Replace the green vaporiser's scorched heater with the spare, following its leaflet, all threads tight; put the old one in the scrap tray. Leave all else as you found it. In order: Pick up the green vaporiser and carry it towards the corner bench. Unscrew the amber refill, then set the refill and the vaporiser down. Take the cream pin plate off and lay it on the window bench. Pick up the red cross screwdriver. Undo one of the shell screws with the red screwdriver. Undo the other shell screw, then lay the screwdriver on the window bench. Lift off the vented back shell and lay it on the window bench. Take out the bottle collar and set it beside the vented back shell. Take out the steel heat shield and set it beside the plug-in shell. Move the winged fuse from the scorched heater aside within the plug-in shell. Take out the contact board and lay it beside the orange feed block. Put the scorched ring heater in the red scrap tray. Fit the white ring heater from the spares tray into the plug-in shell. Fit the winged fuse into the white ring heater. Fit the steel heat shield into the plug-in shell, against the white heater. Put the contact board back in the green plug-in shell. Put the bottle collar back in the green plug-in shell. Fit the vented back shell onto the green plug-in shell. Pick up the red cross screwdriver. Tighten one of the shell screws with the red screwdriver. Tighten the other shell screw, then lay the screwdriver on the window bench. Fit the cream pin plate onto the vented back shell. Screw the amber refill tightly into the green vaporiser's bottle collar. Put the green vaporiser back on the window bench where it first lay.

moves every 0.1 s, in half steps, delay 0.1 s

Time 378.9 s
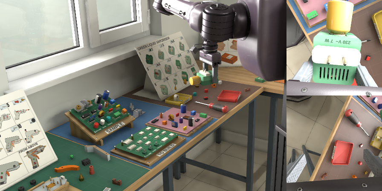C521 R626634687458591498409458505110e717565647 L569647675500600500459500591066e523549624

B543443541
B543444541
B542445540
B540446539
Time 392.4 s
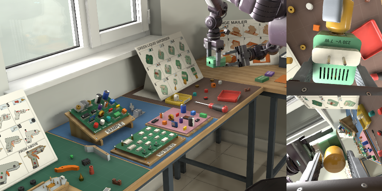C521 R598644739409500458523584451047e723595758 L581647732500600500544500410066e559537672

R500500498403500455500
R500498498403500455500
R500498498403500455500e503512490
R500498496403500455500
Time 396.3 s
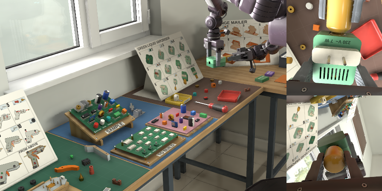C521 R598644740409500458542494410036e726599754 L581647732500600500544500410066e559537672

R500500496597500543500
R500500496599500546500e485482515
R500500498599500546500
R500500498597500543500
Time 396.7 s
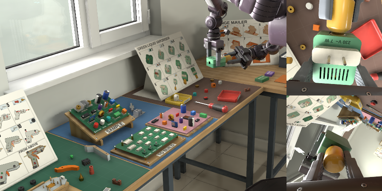C521 R598644740410499457530570435036e724595757 L581647732500600500544500410066e559536672

R500500498597500543500
R500500498599500544500
R500500498599502546500
R500500498597500545500e481486515
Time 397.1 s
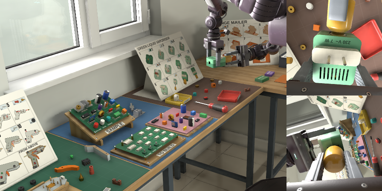C521 R598644740409500458498600503036e722593759 L581647732500600500544500410066e559537672

R500500498597500543500
R500500498599500544500
R500500496599500546500
R500500496597500545500
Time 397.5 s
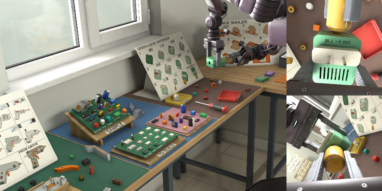C521 R598644740410500457468565569036e718589762 L581647732500600500544500410066e559537672

R500500498597500543500e475484512
R500498498599500544500
R498498498599500546500
R498500496597500545500
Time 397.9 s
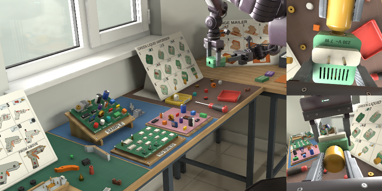C521 R598644740409500458458488590036e714586764 L581647732500600500544500410066e559537672

R500498496591500541512
R500498496556500524500
R500498498517500507500
hold
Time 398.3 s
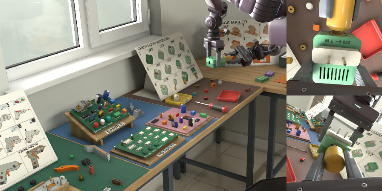C521 R598644740409500458465444575036e712584765 L581647732500600500544500410066e559537672

R498498498500500500500
R498498496
R500500496494500496500
R502500498468502477500e504490502
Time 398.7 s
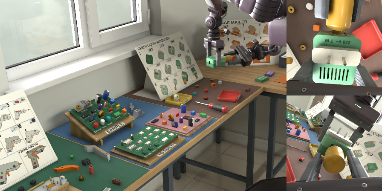C521 R598644740409501458464445576048e712584765 L581647732500600500544500410066e559537672

R502498500439506457500
R502500498426504446500
R504500498424502444500
R504498496426498444500
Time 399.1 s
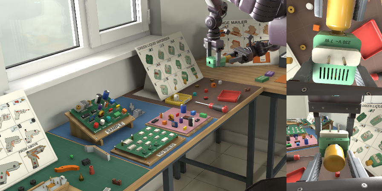C521 R599644740410511458457497590048e715581765 L581647732500600500544500410066e559536672

R502498496426494444500
R502500498424492444500
R504500498424490446500e476504504
R504498496424486450500
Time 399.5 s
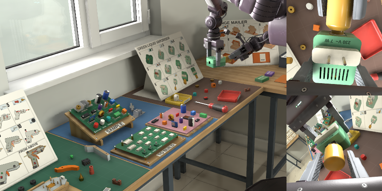C521 R600644740421519442469570565048e715579766 L581647732500600500544500410066e559537672

R502496496421484452500
R504496496419484452500
R504496496419482456500
R504496496419482460500
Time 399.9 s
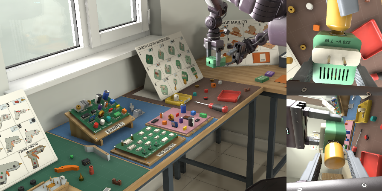C521 R600644740435503424496600507048e708589764 L581647732500600500544500410066e559536672

R504496496422484466460
R502498498451490480460
R502498496484496493460
R500496496
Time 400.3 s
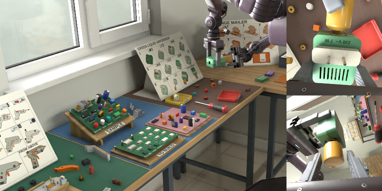C521 R601644740440484422514595470048e704599759 L581647732500600500544500410066e559536672

R500498498
R500498498502500500461
hold
hold
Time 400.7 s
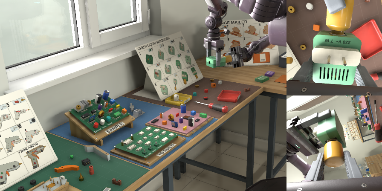C521 R601644740440485421514595471035e704598760 L581647732500600500544500410066e559536672

R500500498521500512500
R500500498543500521500
R500500498550500522500
R500500496548500524500 L500498498500502500500
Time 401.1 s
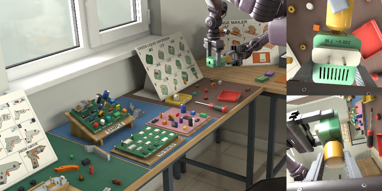C521 R601644740441499419503600496035e704591764 L581647732500600500544500410066e559537672

R502500498548500524500
R502500498548500524500
R500500498548500524500
R500500498548500524500
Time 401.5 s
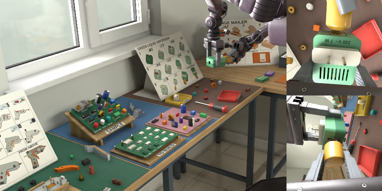C521 R601644740439518423485593534035e705579768 L581647732500600500543500410066e559536672

R500498498548498524500
R500498498549498522500
R500500498549500522500
R500500498548500524500e516476501
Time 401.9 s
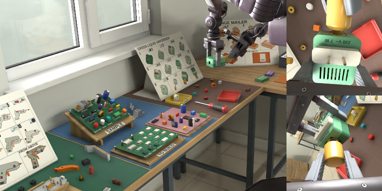C521 R601645741435535433470570565035e707568769 L581647732500600500543500410066e559536672

R500498498548500524500e526490498
R500498498550500524500
R500498498550498522500e526498496
R500498498549498522500
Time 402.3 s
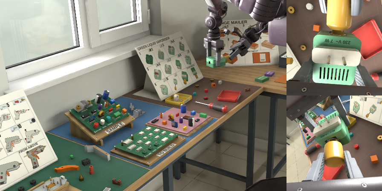C521 R601645741428545448460534585035e714566769 L581647732500600500543500410066e559537672

R500498500548500524500
R500498500547500522500e523510494
R502498500527500512500
R506500500508500505500 L500498496
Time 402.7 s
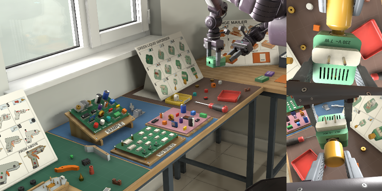C521 R601645741421548463458501591035e719567767 L581647732500600500543500410066e559536672

R508500501
R508498501
hold
hold
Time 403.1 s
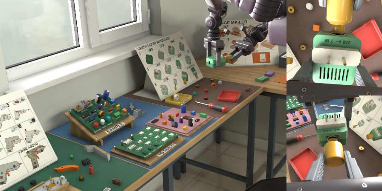C521 R603645742420548463458500591035e721567767 L581647732500600500543500410066e559536672

hold
R522498506
R545498517
R566498529
R573502540e562498475
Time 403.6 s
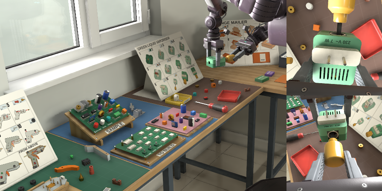C521 R609645745420548463458500591035e729566764 L581647732500600500543500410066e559536672

R552518556500506500500e535512483
R523534572500514500500e500516498
R498544582500520500500
R486548583502522500500
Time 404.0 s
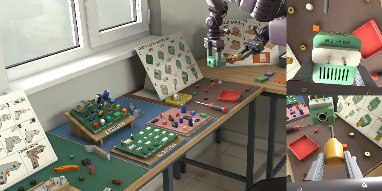C521 R619649757419548467463500593035e734567762 L582647732500600500543500410066e559536672

R484548583502522500500
R486548583500522500500 L504498498500494500500
R488548581500522500500 L516502503500460500500
R488550575502520500500 L527510510500426500500
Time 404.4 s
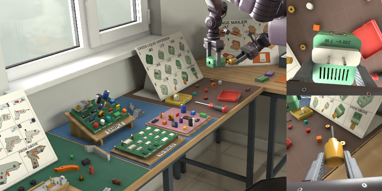C521 R615660776414548480478500598035e727574764 L581647732500600500545500411066e559537672

R490554555502516500500 L533514513500412500500
R491558535500510500500 L533512513500410500500
R495552518500506500500 L533512513502410500500
R500546504 L533512513502410500500
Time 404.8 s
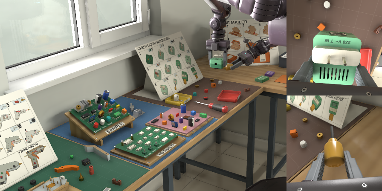C521 R613674790413548490489501599035e717585764 L589650736500600500593500462066e560547677

R500536498 L533512511500410500500
R500524496502500500517 L533512513500410500500
R500512498 L535512513500408500500
L533512513500408500500
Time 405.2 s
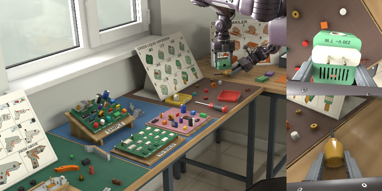C521 R613682790412548491490500599035e714589763 L596654739500600500595500531066e563556681

Re494506500 L533512513502410500500e526518524
L533512513502410500500e526512522
L531512512500410500500e528514522
L531516510500408500500e530518524
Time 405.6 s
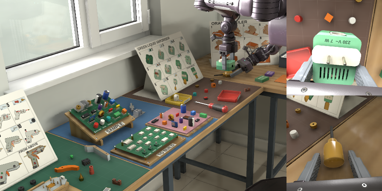C521 R613682790412548491490500599052e714590763 L604657743500600500552500585066e568560685

L527520510500408500500e527528520
L523524510500410500500e529524520
R500498496 L514528503500412500500e519528511
L506528498502420500500e510532505
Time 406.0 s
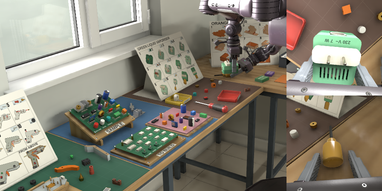C521 R613682790412548491490500599052e714589763 L610662745500600499485501599066e573565688

L500520496502452500500
L498504498500484500500
hold
hold
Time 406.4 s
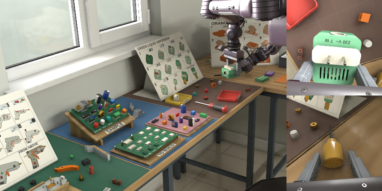C521 R613682790413548491490500599052e714589763 L610666746500600500456500590066e573568688

R506472498 L500516496
R512446495 L500538496
R516434479500496500500 L500548496
R518436453500488500532 L500548496
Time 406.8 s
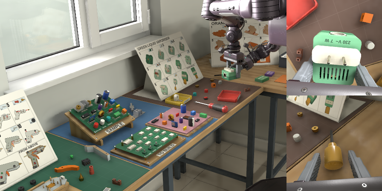C521 R615675790413548491490500599052e720582764 L610672746500600499456501590066e575572688

R514460423500480500500e524464504 L500542498
R510488398500476502500e508482503 L498536498
R506498390498474502500 L498528498
R506500392498472502500 L500520498500500500518
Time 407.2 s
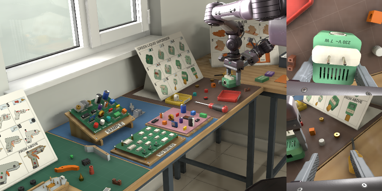C521 R618668772415547478475500597074e725577764 L610681745500600499456501590066e577577689

R508504400500474502500 L500510496
R506510416500480502500
R504524444500486502500
R502538472
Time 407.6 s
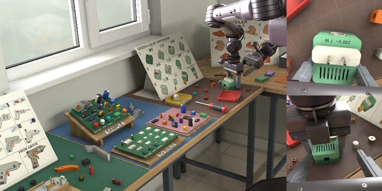C521 R619670752419546463459500591084e723578764 L610683745500600499456501590081e578578689

R501538490500498500500
R500530496 L500494498
R500514498 L500478498
R500502498500500500500 L498460498
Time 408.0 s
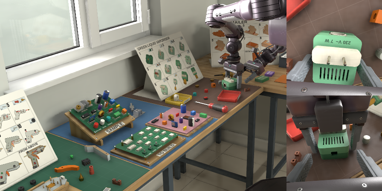C521 R619677750420545462457500590084e720582764 L610683745500600499456501590084e578578689

L498452496
L498452496
L487460489
L473472486502500500500e475476490
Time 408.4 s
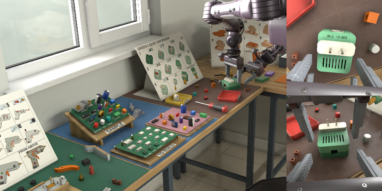C521 R619678750420545462457500590084e720583764 L609673745500600500456500590084e573572687

L469488484
L475500484500502500500
L487504491
hold
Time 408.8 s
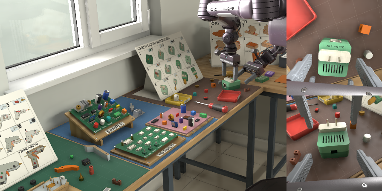C521 R619678750420545462457500590084e720583764 L604671742500600500457500590084e569570685

hold
hold
R481506489
R461514479 L498498496
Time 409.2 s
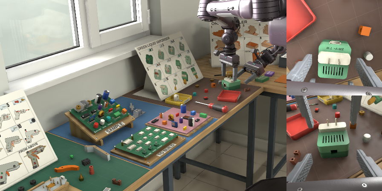C521 R619678750419545462457500590084e719584764 L604671742500600500457500590084e569570685

R456516475
R460514477
R467510481
R477508486
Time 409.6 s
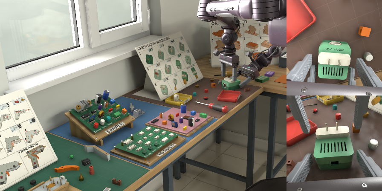C521 R610682745420545461457500590084e712588764 L603671742500600500457500590084e569570685

R488504493500502500500
L500498498
hold
R500498498500500500460
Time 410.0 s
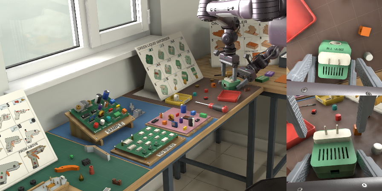C521 R607682744419545462457500590084e711589764 L603671742500600500457500590084e569570685

R500498498500500500460
R500498498500500500460
R500498498500500500460
R500498498500500500460
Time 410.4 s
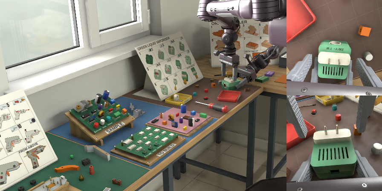C521 R607682744419545462457500590066e711589764 L603671742500600500457500590084e569570685

R500498498500500500490
R500498496500500500490
R500498496500500500490
hold
R500498498
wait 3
L500510498500500500492
L500520496500500500460
L500514496500500500460
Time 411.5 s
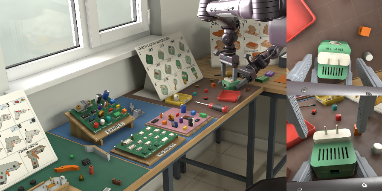C521 R607682744419545462457500590066e711589764 L603673742500600500457500590084e569571685

L500502498502500500460
L500498498502500500460
L500498498500500500490
L500498498500500500490
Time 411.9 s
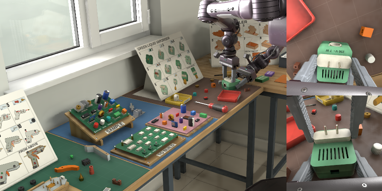C521 R607682744419545462457500590066e711589764 L603674742500600500457500590064e570572685

L500498496500500500490
R500502498 L500492496
L500486498
R502506498 L500482498
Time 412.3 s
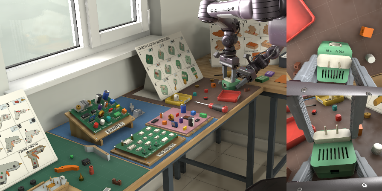C521 R607682744419544462457500590066e711590763 L603673742500600500457500590063e569571685

R500504498 L498484496
R500502498 L500486498
R502500498 L500486498
R502498498
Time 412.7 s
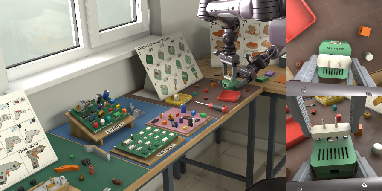C521 R607682744419545462457500590066e711589764 L604670742500600500457500590063e569569685

hold
hold
L483490493
L463484487
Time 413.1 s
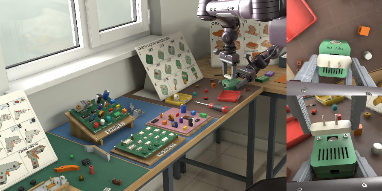C521 R607682744419545462457500590066e711589764 L603669742500600500457500590063e569569685

L441488482
L426498476
L422506474
L428516476
